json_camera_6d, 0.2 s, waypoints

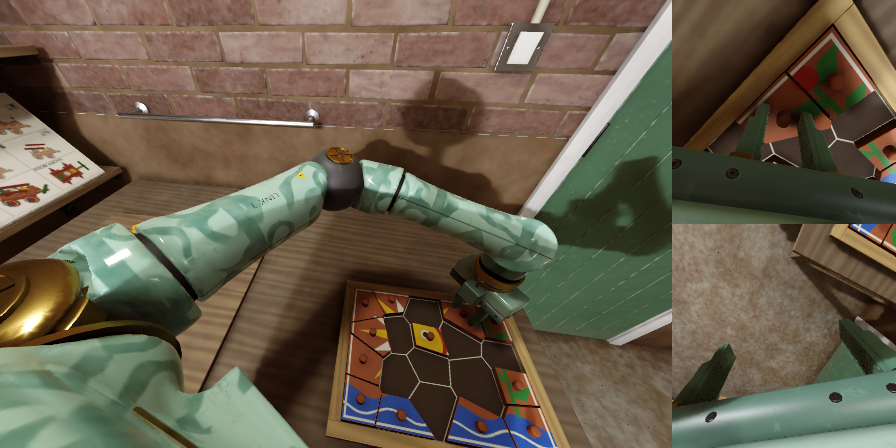R 469 257 142, 0 74 67, -48 -59 65, 110. L 272 183 470, 1 75 66, 40 60 -69, 31. Base. Head 37 42. Camera 1286, 0 -74 -67
{"right": {"position": [0.469, 0.257, 0.142], "rotation": [-0.880, 0.320, -0.352, -0.476, -0.594, 0.649], "gripper": 0.110}, "left": {"position": [0.272, 0.183, 0.470], "rotation": [0.915, -0.274, 0.298, 0.404, 0.604, -0.687], "gripper": 0.031}, "base": [0.000, 0.000, 0.000], "head": [0.644, 0.731]}

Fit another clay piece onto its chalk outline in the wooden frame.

{"right": {"position": [0.468, 0.257, 0.142], "rotation": [-0.880, 0.320, -0.351, -0.476, -0.593, 0.649], "gripper": 0.110}, "left": {"position": [0.272, 0.175, 0.463], "rotation": [0.915, -0.274, 0.297, 0.404, 0.605, -0.686], "gripper": 0.031}, "base": [0.000, 0.000, 0.000], "head": [0.644, 0.731]}
